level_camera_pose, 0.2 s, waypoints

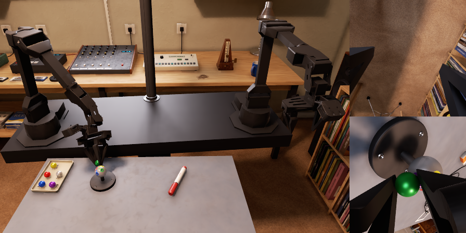R -279 619 650, 19 73 -66, 82 -49 -31, 20. L 392 449 616, 6 100 -1, 99 -6 8, 66. Camera 682, 0 54 84, 100 1 0
R430655413519573434582451469020 L598612404506600499599494508066

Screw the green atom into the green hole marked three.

R430655413519573434587456477010 L598612404506600500599494508066
